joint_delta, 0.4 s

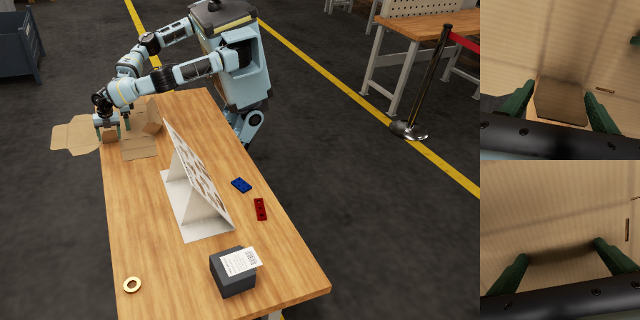R joints 90 1 -101 56 -98 72 -123, 534 -4 815, 1 0 -100, 0 -100 0, 103. L joints 97 9 -112 42 100 -66 -57, 624 146 838, 4 0 -100, -100 0 -4, 76. Torso joints 479. Base. Camera 532 1650 1810, -28 -74 -62, -94 33 3

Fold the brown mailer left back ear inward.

R488475483463493510492501 L499497502490500500494487 T499
